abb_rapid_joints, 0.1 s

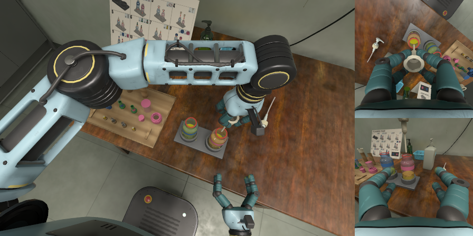R joints -65 11 2 135 -33 20 128, 323 -190 131, 94 33 -7, 33 -94 -1, 81, tips 18 -49 131, 19 49 131, -19 49 131, -19 -49 131. L joints 101 -9 -91 63 100 -93 11, 457 -112 263, 1 0 -100, -49 87 0, 8, tips 19 12 130, 19 -12 130, -19 -12 130, -19 12 130. Torso joints 679. Base. Camera 211 -41 711, 39 14 -91, 36 -93 1
T_ROB_R: MoveAbsJ [-64.5,11.1,2.4,135.0,-32.9,20.1,127.9], vmax, fine, tool0;
T_ROB_R: g_MoveTo 81.5;
T_ROB_R: Set_thumb [18.5,-48.8,131.0];
T_ROB_R: Set_index [18.6,48.8,131.4];
T_ROB_R: Set_middle [-18.6,48.8,131.3];
T_ROB_R: Set_ring [-18.6,-49.5,131.0];
T_ROB_L: MoveAbsJ [100.5,-8.6,-90.9,62.8,99.9,-92.6,10.6], vmax, fine, tool0;
T_ROB_L: g_MoveTo 7.9;
T_ROB_L: Set_thumb [19.2,11.9,130.2];
T_ROB_L: Set_index [18.6,-12.2,130.5];
T_ROB_L: Set_middle [-18.6,-11.9,130.1];
T_ROB_L: Set_ring [-18.6,11.8,130.4];
Set_torso [679.0];
Set_base [0.0,0.0,0.0];

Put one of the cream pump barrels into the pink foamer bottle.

T_ROB_R: MoveAbsJ [-64.6,11.3,2.4,135.3,-32.9,19.8,128.0], vmax, fine, tool0;
T_ROB_R: Set_thumb [18.5,-48.6,131.3];
T_ROB_R: Set_index [18.6,49.2,131.3];
T_ROB_R: Set_middle [-18.6,49.3,131.3];
T_ROB_L: MoveAbsJ [98.3,-8.6,-94.9,66.6,96.5,-88.2,13.9], vmax, fine, tool0;
T_ROB_L: g_MoveTo 0.0;
T_ROB_L: Set_thumb [19.0,8.7,129.0];
T_ROB_L: Set_index [18.6,-5.5,127.9];
T_ROB_L: Set_middle [-18.6,-6.5,128.3];
T_ROB_L: Set_ring [-18.6,5.4,127.9];
Set_torso [677.9];
Set_base [0.0,0.1,0.0];
